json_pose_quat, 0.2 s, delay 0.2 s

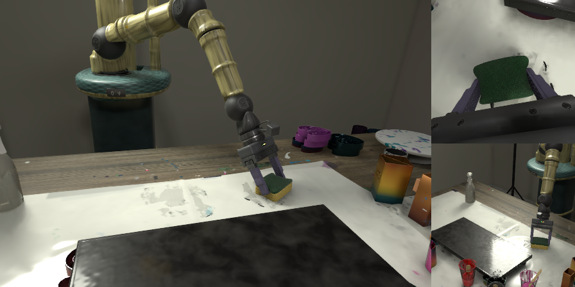R 565 495 21, 43 39 -81, 68 -74 1, 79. Camera 1209 249 402, -92 13 -38, 12 99 4
{"arm": {"position": [0.565, 0.495, 0.021], "rotation": [0.107, -0.886, -0.347, -0.287], "gripper": 0.079}}

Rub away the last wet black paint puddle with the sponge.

{"arm": {"position": [0.519, 0.455, 0.020], "rotation": [0.106, -0.887, -0.346, -0.285]}}
